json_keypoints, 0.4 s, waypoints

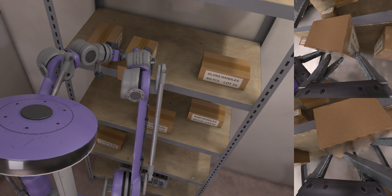R 462 -96 539, 83 11 -55, 12 92 37, 63. L 442 -43 540, 75 -44 -50, 34 90 -27, 80. Camera -284 -265 1186, 63 12 -77, 27 -96 7
{"right": {"points": [362.9, -109.3, 605.2, 457.0, -134.1, 523.6, 467.1, -57.4, 554.4]}, "left": {"points": [352.4, 8.7, 599.8, 459.1, 1.5, 525.8, 425.1, -88.5, 553.2]}}

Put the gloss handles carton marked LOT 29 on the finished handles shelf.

{"right": {"points": [437.0, -113.0, 594.6, 529.3, -132.9, 510.5, 538.2, -59.5, 540.8]}, "left": {"points": [425.1, -4.2, 586.9, 529.6, -10.9, 509.9, 497.9, -101.0, 539.6]}}
